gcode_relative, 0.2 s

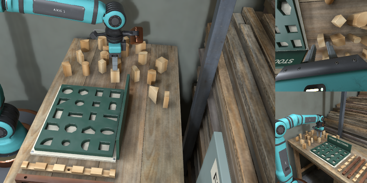R 596 87 93, 0 0 -100, -13 99 0, 35. Camera 695 -863 791, 0 75 -67, 100 3 4

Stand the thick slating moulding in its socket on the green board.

G91 G1 X0.4 Y0.4 Z-2.8
